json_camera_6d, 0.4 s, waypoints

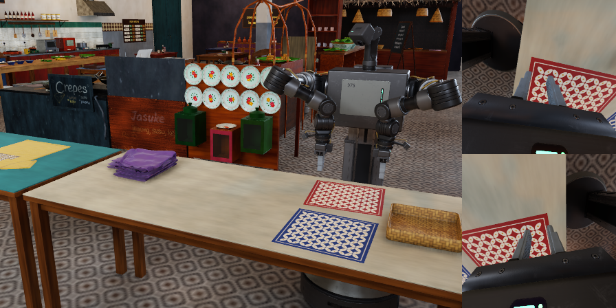R 406 59 1918, -1 96 28, 36 -26 89, 32. L 650 88 1824, -1 96 29, -38 26 -89, 32. Base. Camera 689, 0 -96 -29
{"right": {"position": [0.406, 0.059, 1.918], "rotation": [-0.932, -0.111, 0.346, 0.363, -0.259, 0.895], "gripper": 0.032}, "left": {"position": [0.650, 0.088, 1.824], "rotation": [0.927, 0.116, -0.358, -0.376, 0.265, -0.888], "gripper": 0.032}, "base": [0.000, 0.000, 0.000]}

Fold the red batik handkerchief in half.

{"right": {"position": [0.409, 0.103, 1.936], "rotation": [-0.930, -0.106, 0.353, 0.368, -0.265, 0.891], "gripper": 0.032}, "left": {"position": [0.655, 0.131, 1.843], "rotation": [0.930, 0.109, -0.351, -0.367, 0.266, -0.891], "gripper": 0.032}, "base": [0.000, 0.000, 0.000]}
